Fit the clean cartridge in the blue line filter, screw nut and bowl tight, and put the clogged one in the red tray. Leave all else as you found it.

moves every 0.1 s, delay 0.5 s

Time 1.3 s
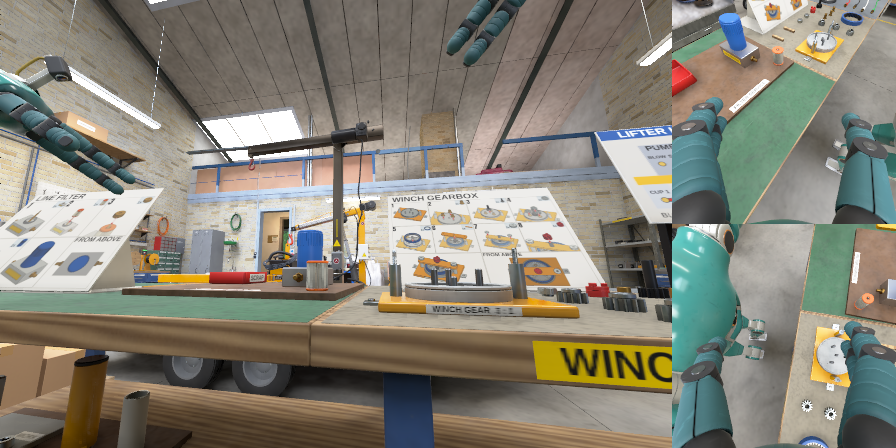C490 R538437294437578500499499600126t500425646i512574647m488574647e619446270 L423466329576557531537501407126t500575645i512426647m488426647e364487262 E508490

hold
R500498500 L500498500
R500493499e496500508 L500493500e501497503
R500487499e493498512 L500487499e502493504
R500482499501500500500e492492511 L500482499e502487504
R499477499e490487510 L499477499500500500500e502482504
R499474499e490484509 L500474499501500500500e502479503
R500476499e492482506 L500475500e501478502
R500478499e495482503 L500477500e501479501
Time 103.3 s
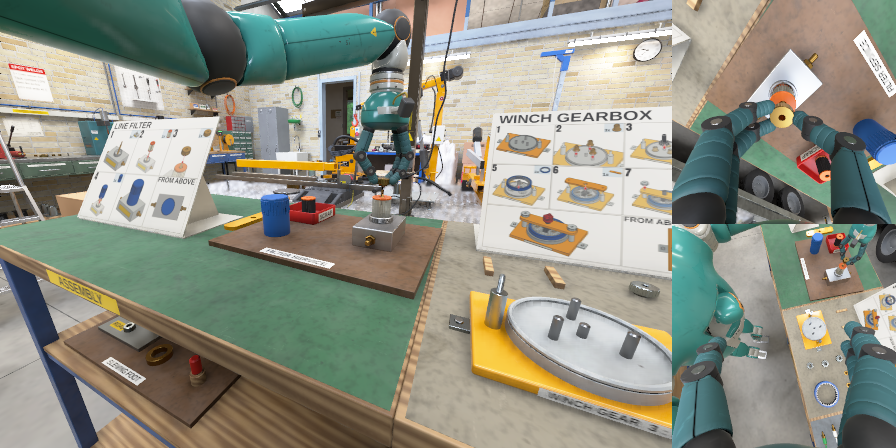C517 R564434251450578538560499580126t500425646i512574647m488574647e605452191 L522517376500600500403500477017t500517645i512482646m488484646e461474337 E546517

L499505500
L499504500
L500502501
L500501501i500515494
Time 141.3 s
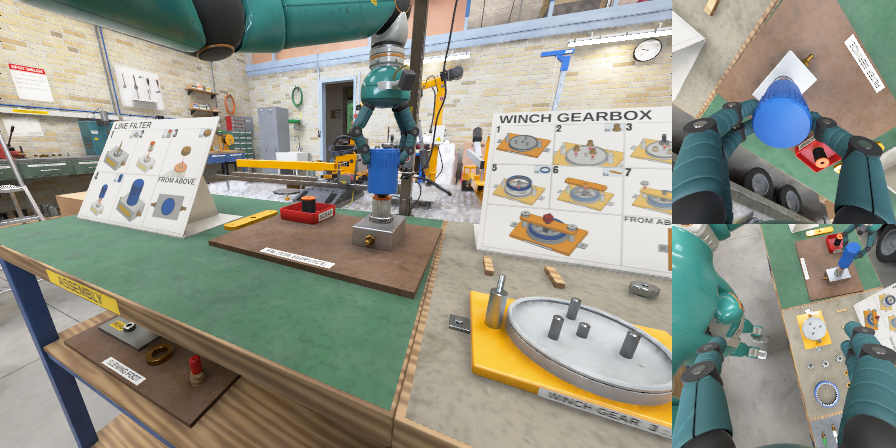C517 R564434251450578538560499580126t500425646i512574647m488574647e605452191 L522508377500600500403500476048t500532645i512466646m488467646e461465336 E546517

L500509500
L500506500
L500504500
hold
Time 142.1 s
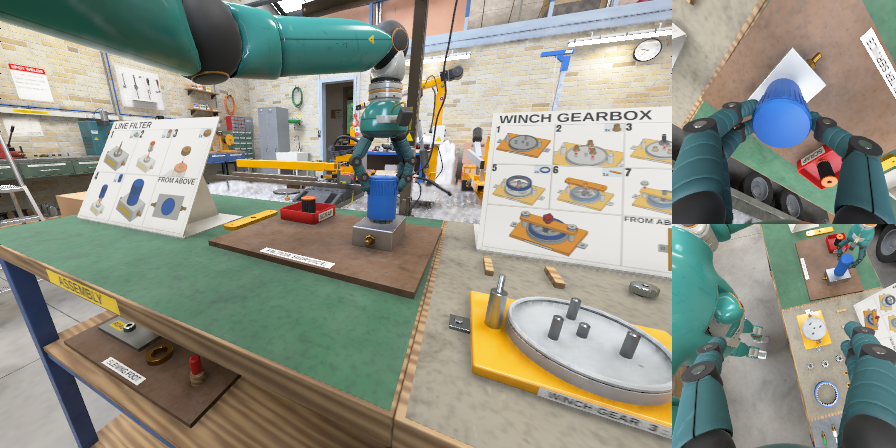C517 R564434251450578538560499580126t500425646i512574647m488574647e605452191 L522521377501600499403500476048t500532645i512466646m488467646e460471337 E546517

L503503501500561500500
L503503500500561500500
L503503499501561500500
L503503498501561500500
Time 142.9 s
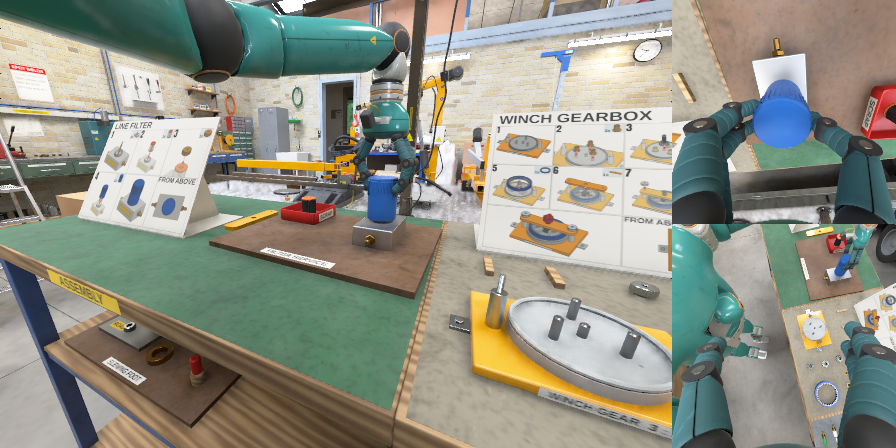C517 R564434251450578538560499580126t500425646i512574647m488574647e605452191 L523521378500600500428500569048t500532645i512466646m488467646e461471337 E546517

L500503496500561500500
L500503496500562500500
L499503496500562500500
L498503496500561500500
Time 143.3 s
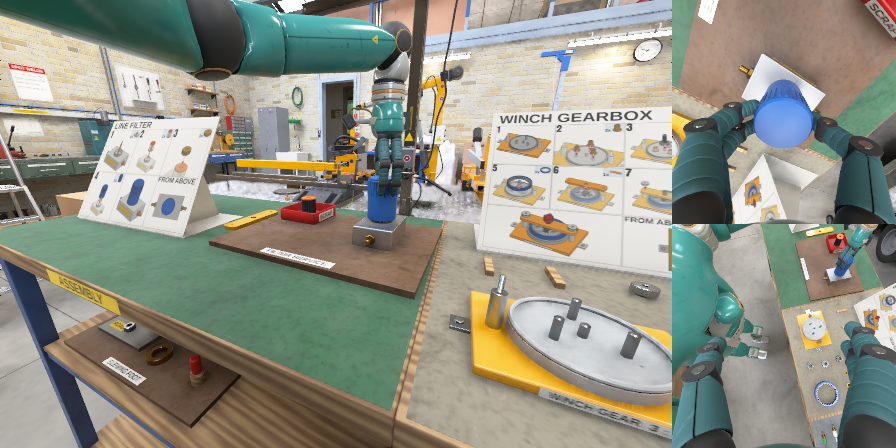C517 R564434252450578538560499580126t500425646i512574647m488574647e605452191 L524521377500600500509500600048t500533645i512467646m488468646e461470337 E546517

L497503498501561500500
L496503499500561500500
L496503499500562500500
L496503500500562500500
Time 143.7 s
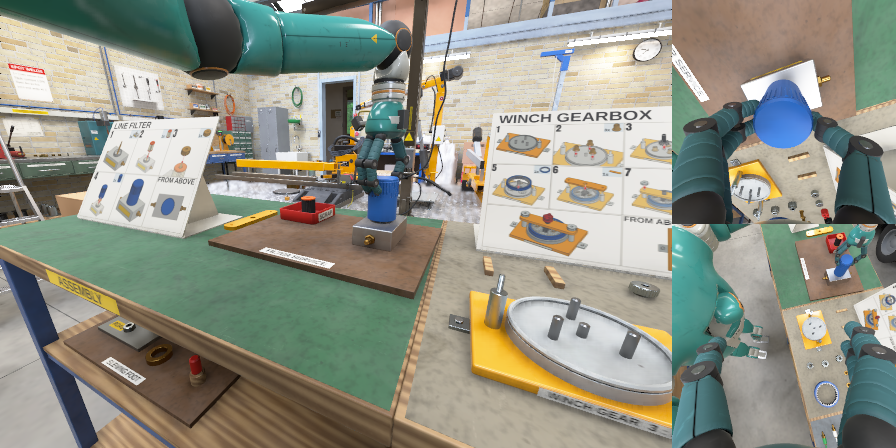C517 R564434252450578538560499580126t500425646i512574647m488574647e605452191 L524521376500600500576500565048t500533645i512467646m488468646e460470337 E546517

L496503501500561500500
L495503502500561500500
L495503503500561500500
L496503503501560501500
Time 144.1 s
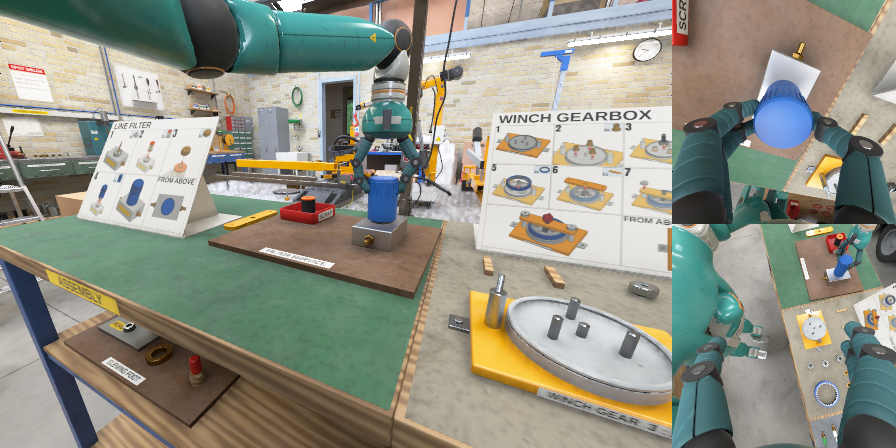C517 R564434251450578538560499580126t500425646i512574647m488574647e605452191 L523521376500600501598500481048t500533645i512467646m488468646e459470337 E546517

L497503504501561500500
L498503504500561500500
L499503505500557501500t500474492i500520495m500519495
L500503503500536501500t500491498i500507499m500507499
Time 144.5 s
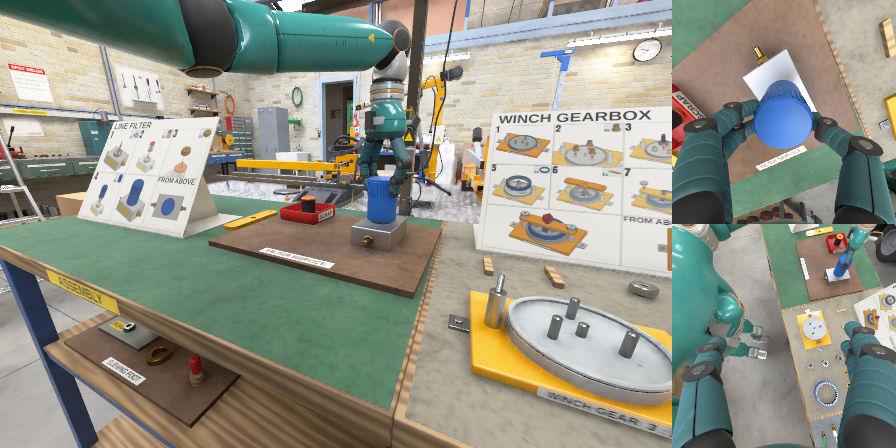C517 R565434251450578538560499580126t500425646i512574647m488574647e605452191 L523521376501600500536500407048t500533645i512467646m488468646e458470337 E546517

L499503503500513500500t500501500i500499500m500499500
L499503503500503500500t500502500i500498500m500498500
L499503502500497500500t500502500i500496500m500496500
L499502501500475500500t500502500i500496500m500495500
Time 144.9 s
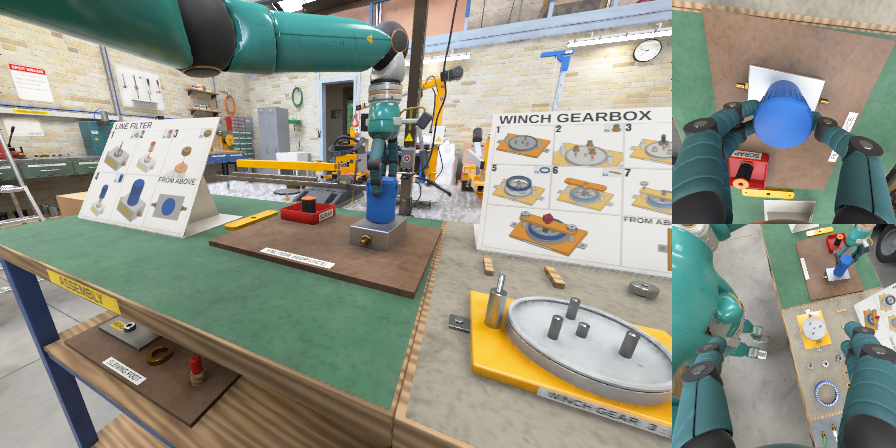C517 R564434251450578538560499580126t500425646i512574647m488574647e605452191 L522521377501600500451500413048t500533645i512467646m488468646e458469337 E546517

L500500500500453500500t500504500i500495500m500495500
L501500500500442500500t500504500i500497500
L501500499500440500500t500503501
L500500500500439500500t500501501m500498501
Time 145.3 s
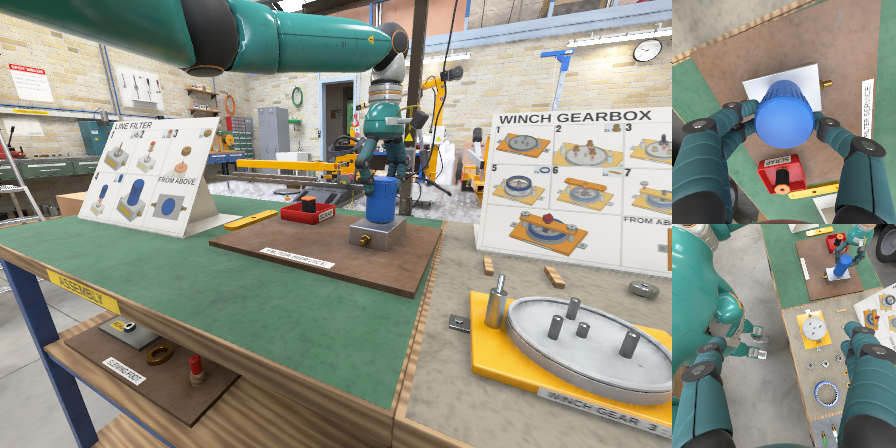C517 R564434251450578538560499580126t500425646i512574647m488574647e605452191 L522521377500600500426500433052t500536645i512466646m488467646e459469337 E546517

L500500500499439500500
L500500500499440500500t500499500
L500500500500440500500
L500500500500439500500
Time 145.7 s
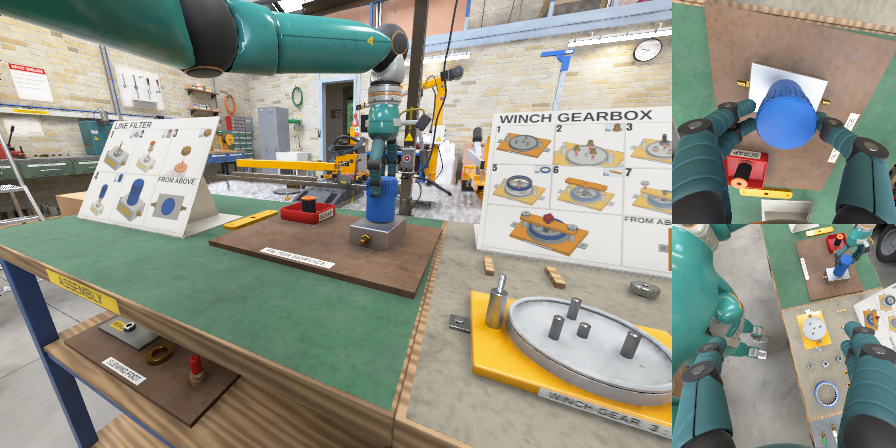C517 R564434251450578538560499580126t500425646i512574647m488574647e605452191 L522522377500600500473500404061t500540645i512461646m488462646e459470337 E546517

L500500500499439500500
L501500500499440500500
L501500499500440500500
L500499499500440500500
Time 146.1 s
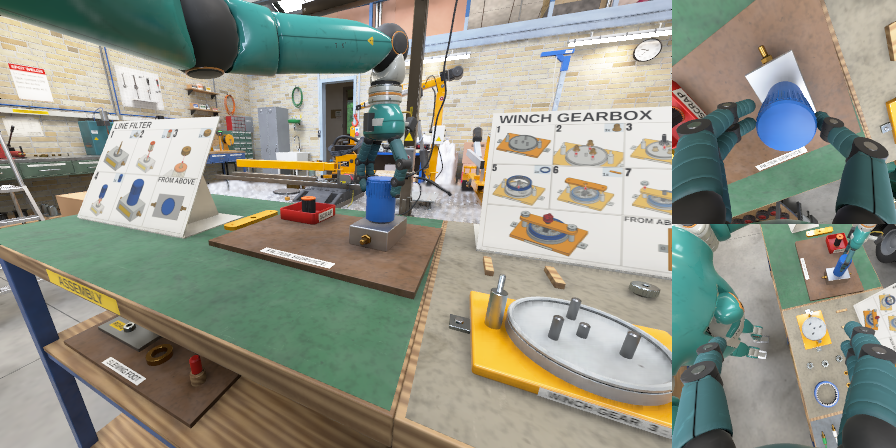C517 R564434251450578538560499580126t500425646i512574647m488574647e605452191 L522522377500600500558500419064t500541646i512461646m488460647e459470337 E546517

L500499500499439500500
L500500500499439500500
L501500500499440500500
L500500500500440501500
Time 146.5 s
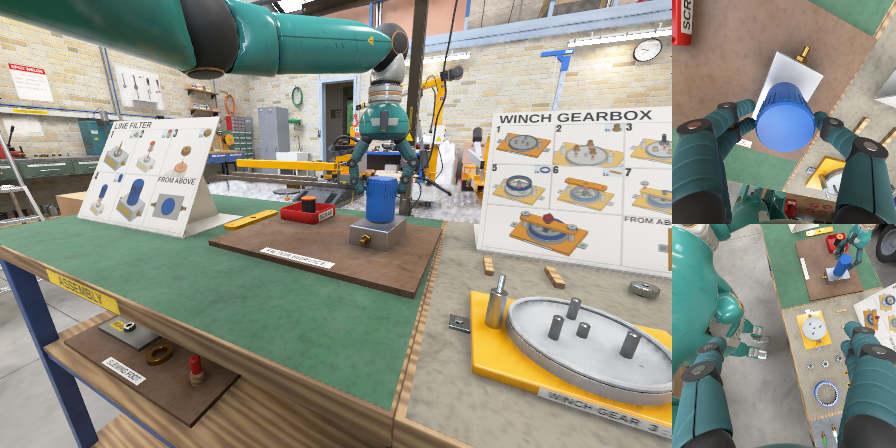C517 R564434251450578538560499580126t500425646i512574647m488574647e605452191 L522522377500600500599500484063t500541646i512461646m488460647e459470337 E546517

L500500500500440501500
L501500499500440500500
L501500499499439500500
L500500500499439500500
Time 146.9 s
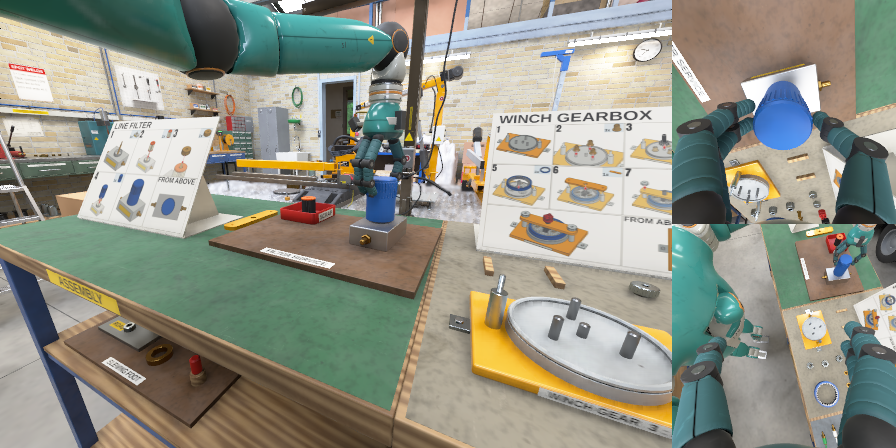C517 R564434251450578538560499580126t500425646i512574647m488574647e605452191 L522521377500600500575500567063t500541646i512461646m488460647e459470337 E546517

L500499500500440500500
L500499500500440500500
L500500500500439500500
L500500500499439500500
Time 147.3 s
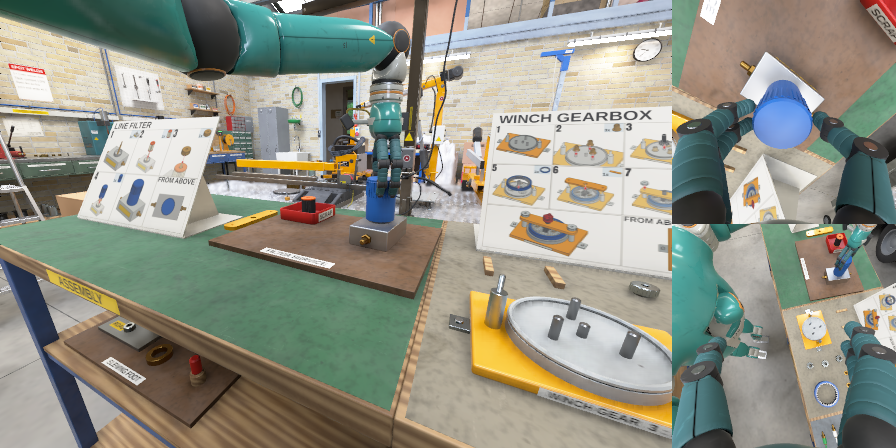C517 R564434251450578538560499580126t500425646i512574647m488574647e605452191 L523521377500600500484500599063t500541646i512461646m488460647e459470337 E546517

L501500499499444500500t500496500i500504501m500504500
L500500500500465500500t500488500i500511501m500512500
L500500500500487500500t500491499i500507500m500507499
Lt500481495i500514497m500514497
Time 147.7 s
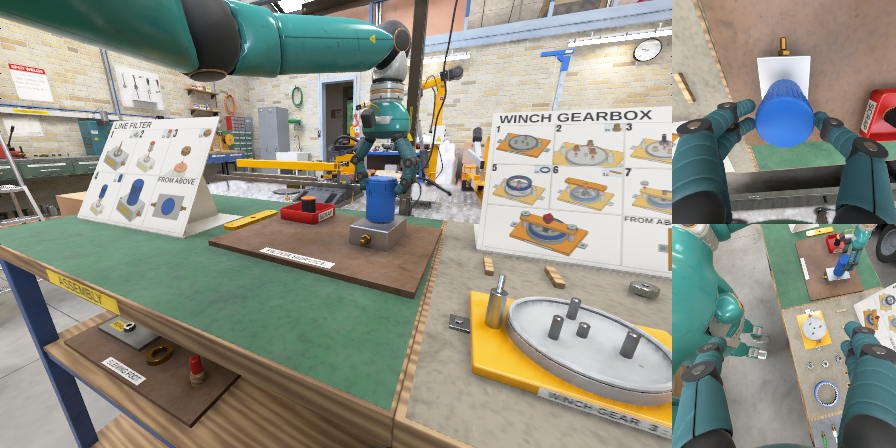C517 R564434251450578538560499580126t500425646i512574647m488574647e605452191 L523521377500600500419500559063t500541646i512461646m488460647e459471337 E546517

Lt500470489i500521493m500520494
Lt500467488i500524493m500522494
Lt500464487i500527492m500526493
L502499500500504500500
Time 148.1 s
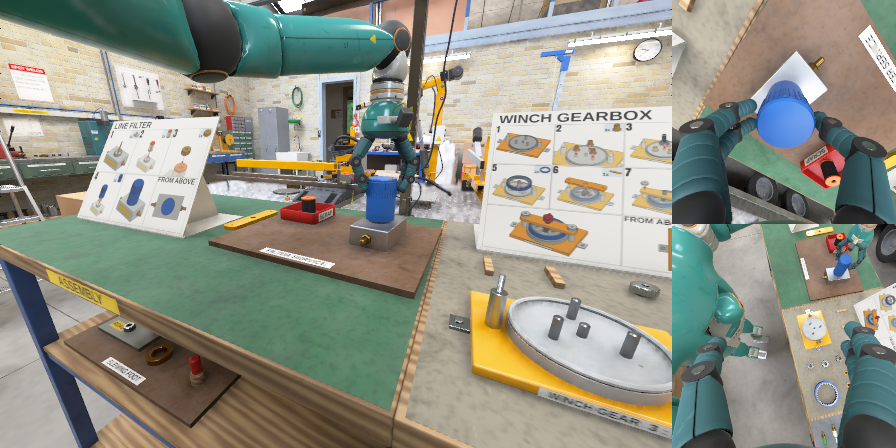C517 R564434251450578538560499580126t500425646i512574647m488574647e605452191 L523521377500600500403500478057t500538646i512464647m488464647e460471337 E546517

L502499500500523500500t500465487
L502500500501544499500m500525493
L501500500501555499500
L501500499500557500500
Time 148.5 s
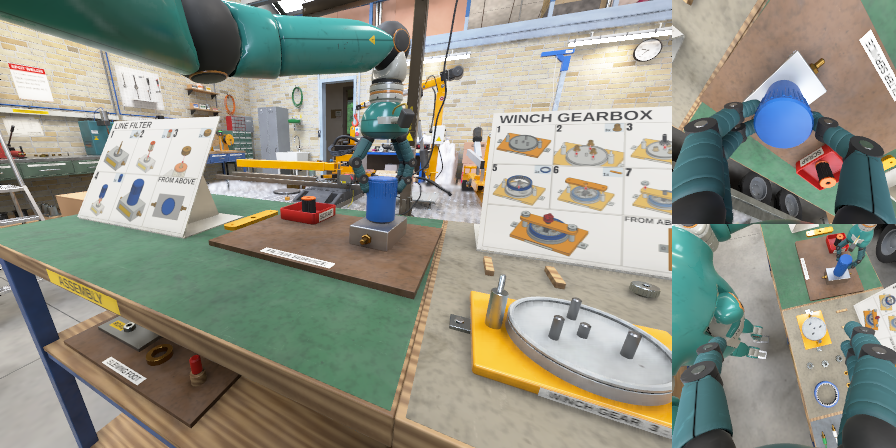C517 R564434251450578538560499580126t500425646i512574647m488574647e605452191 L522521377500600500403500475049t500534645i512468646m488468646e460471337 E546517

L501500499500557500500
L501500499500557500500t500466487m500524493
L501500499501557500500
L500500500501557500500
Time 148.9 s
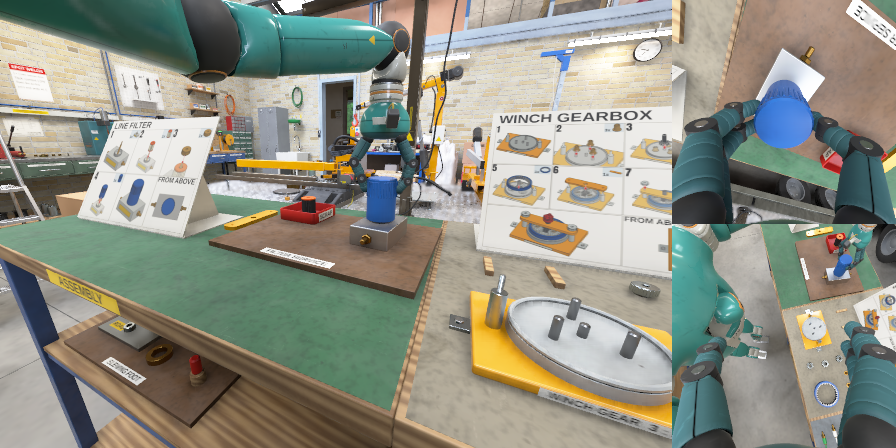C517 R564434251450578538560499580126t500425646i512574647m488574647e605452191 L523521377500600500401500517048t500534645i512468646m488469646e460471337 E546517

L500500500500557500500
L500500500500556500500
L500500500501556500500
L500500500501557500500
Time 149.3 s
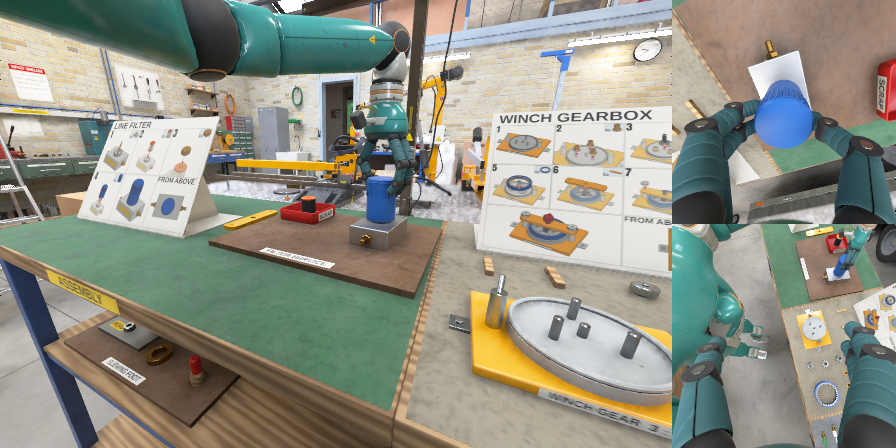C517 R564434251450578538560499580126t500425646i512574647m488574647e605452191 L523521377500600500447500585048t500534645i512468646m488469646e459470337 E546517

L500500500501557500500
L500500500500556500500
L500500500500556500500
L500500501501556499500
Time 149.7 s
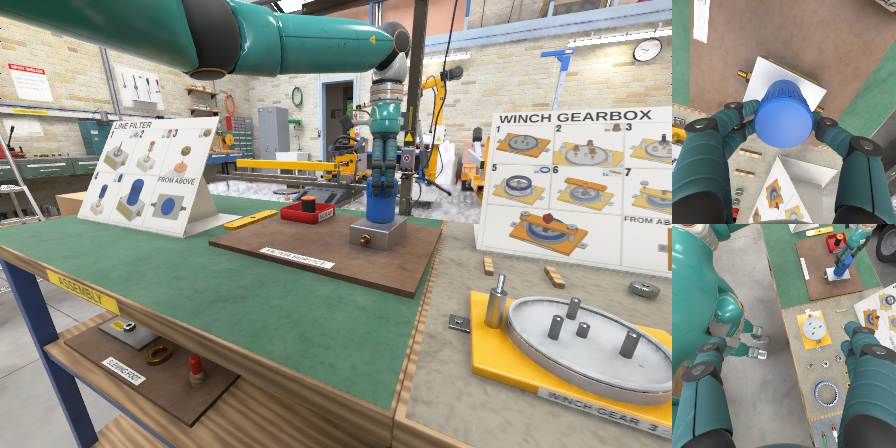C517 R564434251450578538560499580126t500425646i512574647m488574647e605452191 L523521377500600500527500596048t500534645i512468646m488468646e460470337 E546517

L500500501501557499500
L500500501501557500500
L500500501500556500500
L500500501500556499500
